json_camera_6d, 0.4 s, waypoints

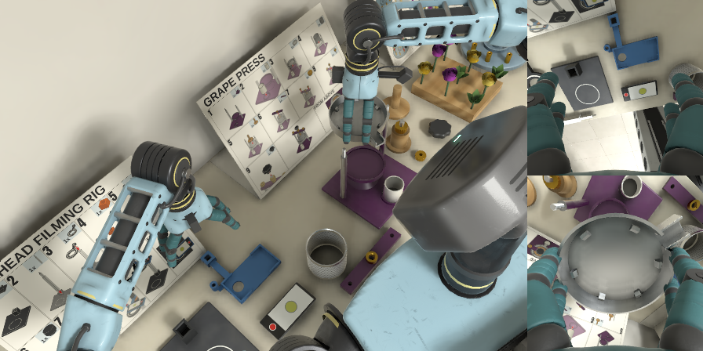R 195 -127 972, 12 55 82, -17 83 -53, 108, tips 20 -62 132, 19 63 132, -19 64 132, -19 -63 132. L -119 110 870, 13 56 82, 85 -49 19, 112, tips 19 66 131, 19 -66 131, -19 -66 131, -19 66 131. Base. Camera 1014, -13 -55 -82
{"right": {"position": [0.195, -0.127, 0.972], "rotation": [0.977, 0.080, -0.197, -0.174, 0.829, -0.531], "gripper": 0.108, "thumb": [0.020, -0.062, 0.132], "index": [0.019, 0.063, 0.132], "middle": [-0.019, 0.064, 0.132], "ring": [-0.019, -0.063, 0.132]}, "left": {"position": [-0.119, 0.110, 0.870], "rotation": [-0.510, -0.672, 0.537, 0.850, -0.490, 0.195], "gripper": 0.112, "thumb": [0.019, 0.066, 0.131], "index": [0.019, -0.066, 0.131], "middle": [-0.019, -0.066, 0.131], "ring": [-0.019, 0.066, 0.131]}, "base": [0.000, 0.000, 0.000]}

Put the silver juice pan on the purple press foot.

{"right": {"position": [0.229, -0.078, 1.062], "rotation": [0.982, -0.186, -0.027, 0.138, 0.810, -0.570], "gripper": 0.093, "thumb": [0.018, -0.039, 0.136], "index": [0.020, 0.024, 0.135], "middle": [-0.018, 0.026, 0.136], "ring": [-0.018, -0.024, 0.136]}, "left": {"position": [-0.119, 0.110, 0.871], "rotation": [-0.510, -0.672, 0.537, 0.850, -0.489, 0.196], "gripper": 0.112, "thumb": [0.019, 0.066, 0.131], "index": [0.019, -0.066, 0.131], "middle": [-0.019, -0.066, 0.131], "ring": [-0.019, 0.066, 0.131]}, "base": [0.000, 0.000, 0.000]}
